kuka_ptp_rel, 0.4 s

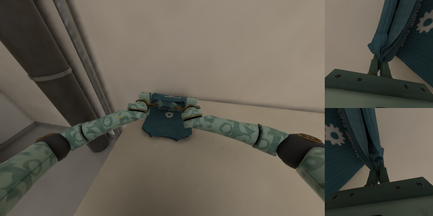R joints 78 23 -87 94 26 -88 23, 667 -77 966, 94 -3 -35, 35 -2 94, 8. L joints 62 32 -64 98 18 -71 -2, 681 146 966, 94 -5 -35, -35 1 -94, 8. Torso joints 294. Base. Head 7 40. Camera 169 10 1339, 76 9 -64, 12 -99 0

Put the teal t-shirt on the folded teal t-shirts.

R: PTP_REL {A1 -3.76, A2 1.07, A3 0.31, A4 4.23, A5 1.01, A6 -4.12, A7 1.94}
R: GRIP(1.8)
L: PTP_REL {A1 -3.99, A2 1.43, A3 0.02, A4 4.31, A5 0.29, A6 -3.28, A7 1.95}
L: GRIP(4.9)
